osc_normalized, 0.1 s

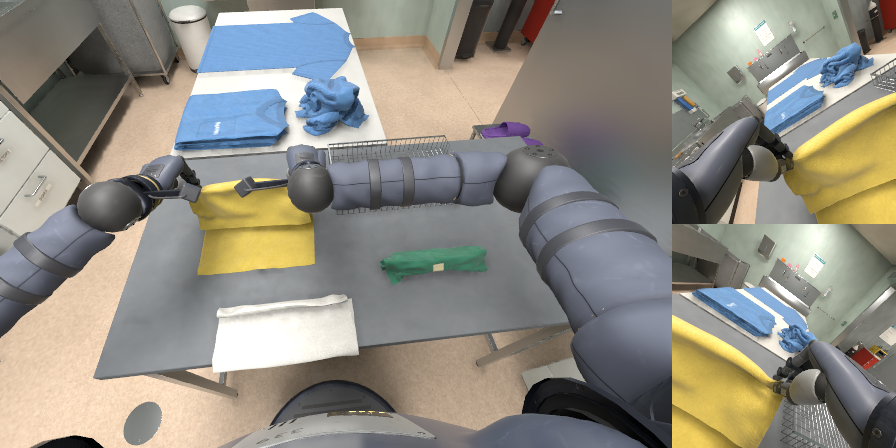R 583 32 981, 35 9 -93, 94 1 35, 0, tips 17 40 125, 24 53 127, 2 49 125, -13 47 122, -28 49 110. L 577 257 981, 35 -8 -93, -94 -2 -35, 0, tips 14 -40 125, 20 -53 126, 2 -51 125, -13 -47 122, -28 -49 110. Base. Head -6 54. Camera 123 -7 1440, 58 -6 -81, -10 -99 0

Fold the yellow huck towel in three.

[-0.049, -0.001, -0.001, 0.000, -0.025, -0.001, 1.00, 0.000, 0.000, 0.000, 0.000, 0.000, 0.000, 0.000, 0.000, 0.000, 0.000, 0.000, 0.000, 0.000, 0.000, 0.000, -0.049, -0.006, -0.004, -0.004, -0.024, 0.000, 1.00, 0.000, 0.000, 0.000, 0.000, 0.000, 0.000, 0.000, 0.000, 0.000, 0.000, 0.000, 0.000, 0.000, 0.000, 0.000, 0.000, 0.000, 0.000, 0.000, 0.000]
